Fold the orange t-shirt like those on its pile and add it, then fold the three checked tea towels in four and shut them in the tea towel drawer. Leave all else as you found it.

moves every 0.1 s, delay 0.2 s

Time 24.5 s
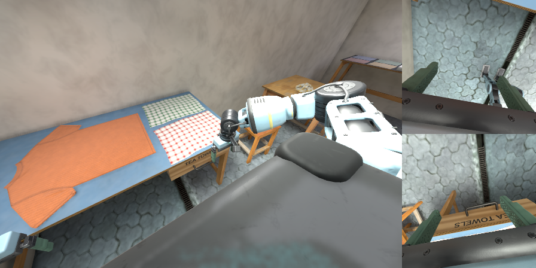C543 R529634355500600500414500448110e594547333 L371634258500600500585500552110e364548189 E469543

B500503500
hold
B500501500
B500501500
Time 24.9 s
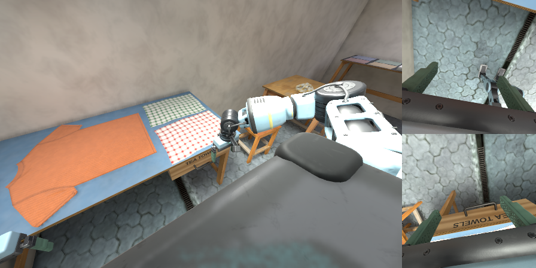C543 R529634355500600500414500448110e595547333 L371634258500600500585500552110e364548189 E469543

hold
B500501500
hold
B500503500
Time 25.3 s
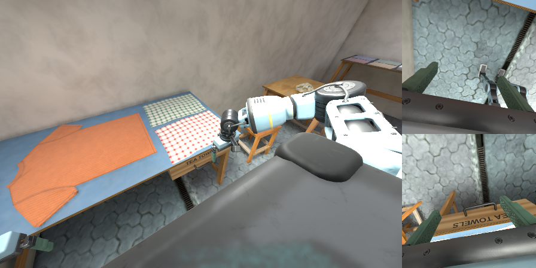C543 R529634355500600500414500448110e594547333 L371634258500600500585500552110e364548189 E469543

B500506500
B500511500
B500516500
B500520500
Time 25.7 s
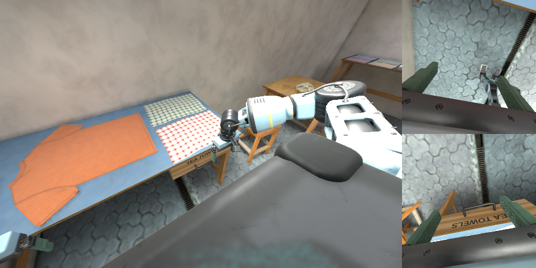C543 R528634355500600500414500448110e594547333 L371634258500600500585500552110e364548189 E469543

B500524500
B500528500
B500531500
B500534500
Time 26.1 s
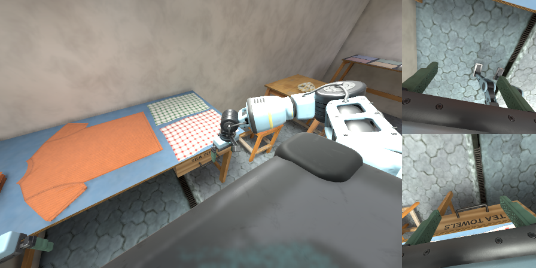C543 R528634355500600500414500448110e595547334 L371634258500600500585500552110e365548189 E469543

B500536500
B500537500
B500537500
B500537500
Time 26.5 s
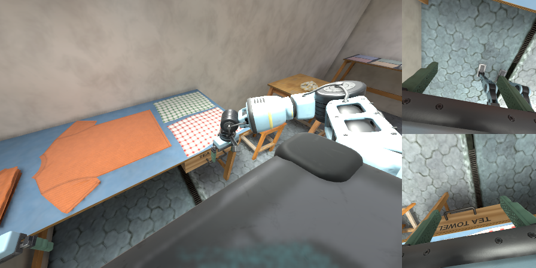C543 R529634355500600500414500448110e596547334 L371634258500600500585500552110e366548190 E469543

B500537500
B500536500
B500534500
B500532500
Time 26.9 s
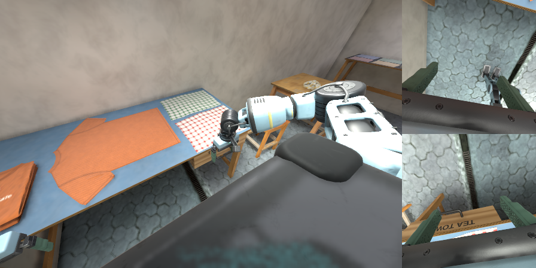C543 R529634355500600500414500448110e596547334 L371634258500600500585500552110e366548190 E469543

B500529500
B500526500
B500522500
B500518500
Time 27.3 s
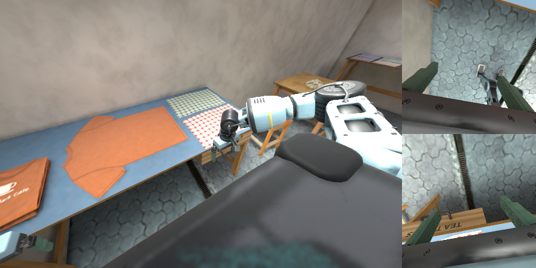C543 R529634355500600500414500448110e596547334 L371634258500600500585500552110e365548189 E469543

B500513501
B500508501
hold
hold
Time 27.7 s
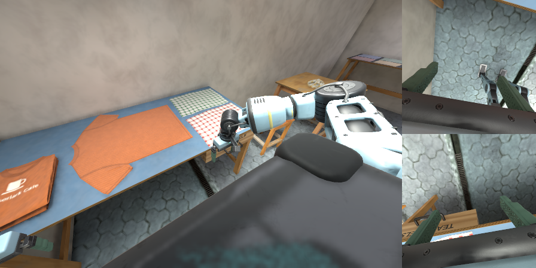C543 R529634355500600500414500448110e595547334 L371634258500600500585500552110e365548189 E469543

hold
hold
hold
E501500
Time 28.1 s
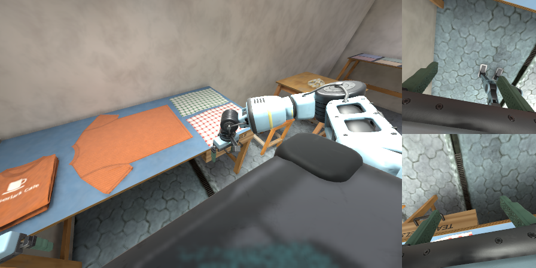C543 R529634355500600500414500448110e594547333 L371634258500600500585500552110e364548188 E469543

E515499
E544498
E579497
E607496
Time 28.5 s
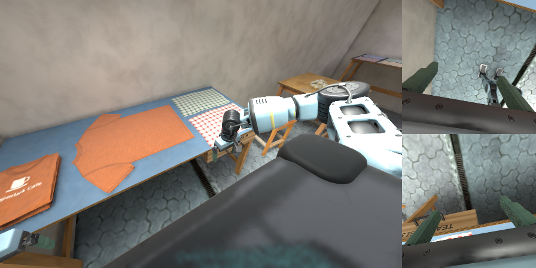C543 R532634354500600500413500451110e597547331 L372634262500600500587500550110e363548193 E470543

E622495
E618495
E597496
E562498
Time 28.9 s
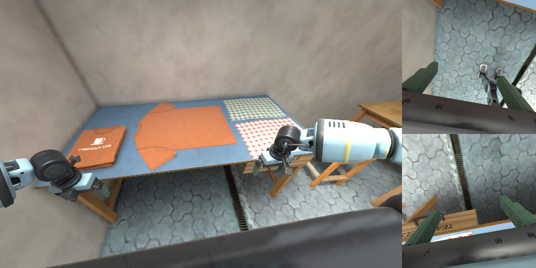C542 R582634328500600500400500493110e631547279 L398634313500600500600500508110e360548254 E495542

hold
hold
hold
hold
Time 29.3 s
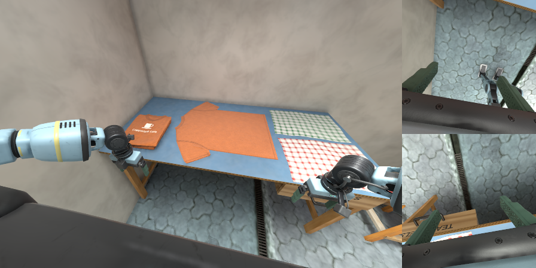C541 R606634302500600500402500520110e640547241 L424634337500600500598500481110e372549291 E511541

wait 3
B503497500
B508492500
B514485500
B519479500
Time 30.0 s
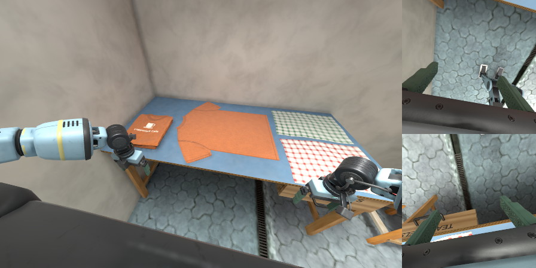C541 R606634301500600500402500520110e640547241 L425634338500600500598500480110e373549292 E512541

B524474500
B529471500
B532468500
B534465500
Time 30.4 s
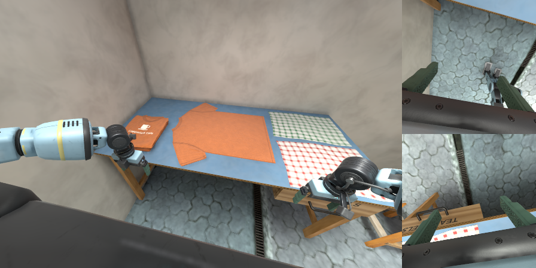C541 R606634301500600500402500520110e640547241 L425634338500600500598500480110e372549292 E512541

B534464500
B534464500
B532466500
B530469500
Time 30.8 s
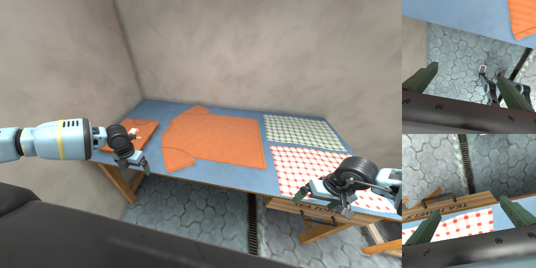C541 R606634301500600500402500520110e640547240 L425634338500600500598500480110e372548291 E512541

B527473500
B523477500
B517482500
B511488500
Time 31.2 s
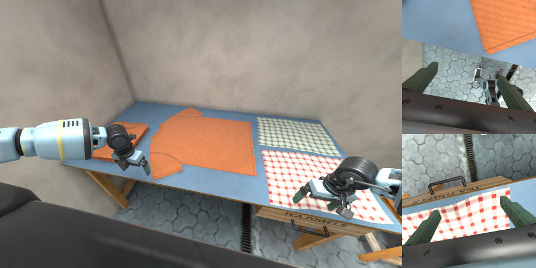C541 R606635301500600500402500520110e639547240 L425634338500600500598500480110e372548291 E512541

B505494500
hold
B501500500
B502499500
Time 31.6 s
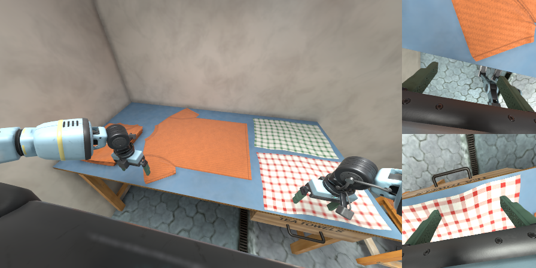C541 R606635301500600500402500520110e639547240 L425634338499600500598501480110e372548291 E512541

B502497500
B503496500
B504496500
B505496500
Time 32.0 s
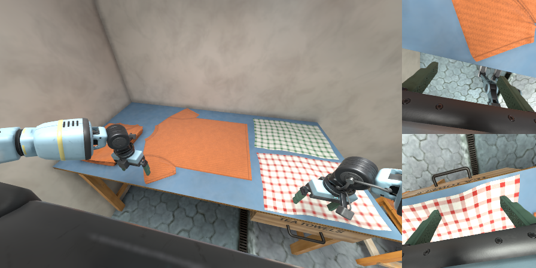C541 R606634301500600500402500520110e640547240 L425634338500600500598500480110e372549291 E512541

B505495500
B505494500
B506494500
B506493500
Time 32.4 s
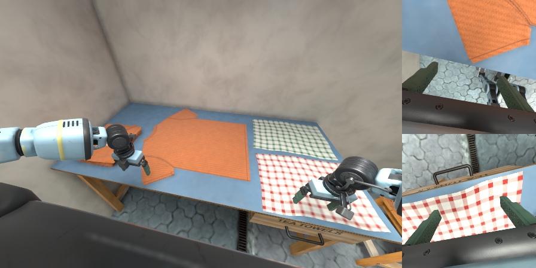C541 R606634301500600500402500520110e640547240 L425634338500600500598500480110e372549292 E512541

B507493500
B507493500
B507493500
B507492500
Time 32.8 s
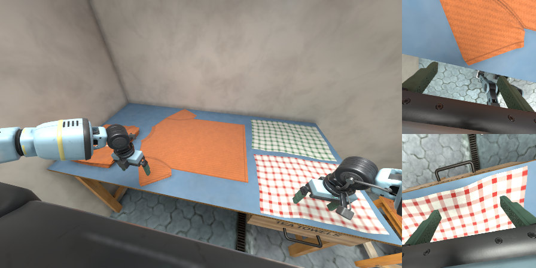C541 R606634301500600500402500520110e640547241 L425634338500600500598500480110e372549292 E512541

B508492500
B508492500
B508492500
B507492500
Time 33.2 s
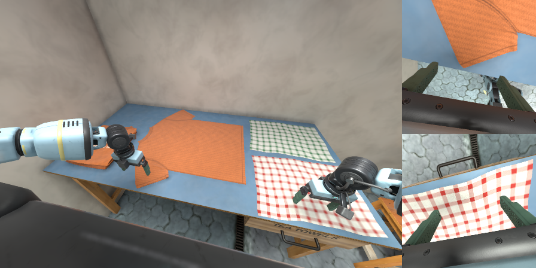C541 R606634301500600500402500520110e640547241 L425634338500600500598500480110e372549292 E512541

B507493500
B507493500
B506493500
B506494500
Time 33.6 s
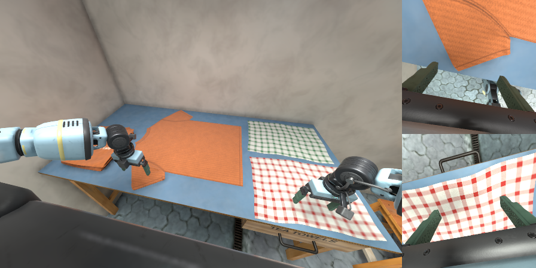C541 R606634301500600500402500520110e640547241 L425634338500600500598500480110e372549292 E512541

B506494500
B505495500
B504495500
B504496499
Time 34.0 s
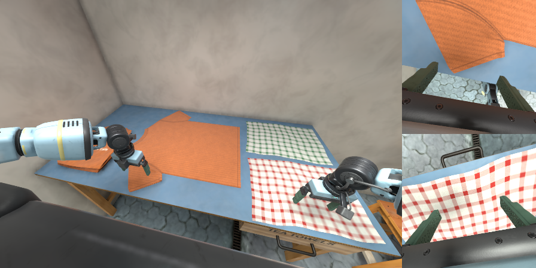C541 R606634301500600500402500520110e640547241 L425634338500600500598500480110e372549292 E512541

B504496500
hold
B502498500
hold
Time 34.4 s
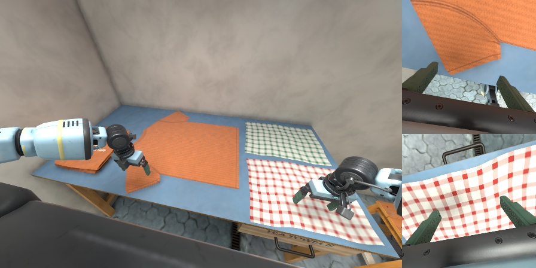C541 R606634301500600500402500520110e640547241 L425634338500600500598500480110e372549292 E512541

hold
hold
B501499500
B502498500
B502497500
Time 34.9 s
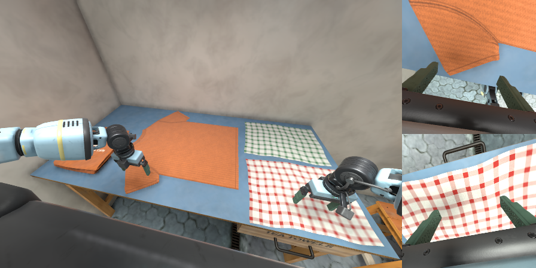C541 R606634301500600500402500520110e640547241 L425634338500600500598500480110e372549292 E512541

B503497500
B503497500
B503497500
B503497500
